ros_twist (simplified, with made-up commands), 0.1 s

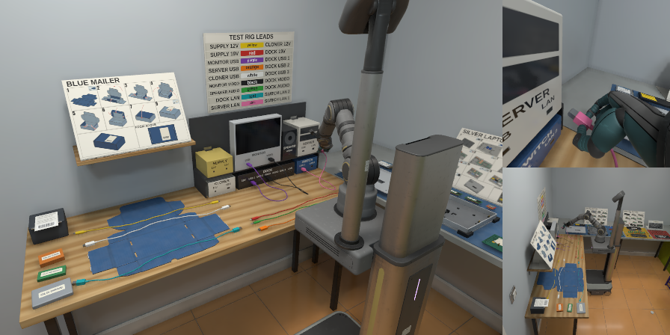R 589 -322 126, 57 0 -82, -1 -100 0, 4, tips 16 27 90, 15 49 92, 6 38 53. Base. Camera -618 847 753, 79 -47 -40, -52 -86 -1

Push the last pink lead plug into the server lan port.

twist: {linear: {x: 0.053, y: -0.001, z: -0.007}, angular: {x: 0.02, y: -0.02, z: -0.05}}
gripper: {position: 0.000}
thumb: {thumb_x: 0.000, thumb_y: -0.021, thumb_z: 0.010}
index: {index_x: -0.005, index_y: 0.020, index_z: 0.015}
middle: {middle_x: 0.000, middle_y: 0.000, middle_z: 0.000}
cmd_vel: {linear: {x: 0.000, y: 0.000}, angular: {z: 0.00}}
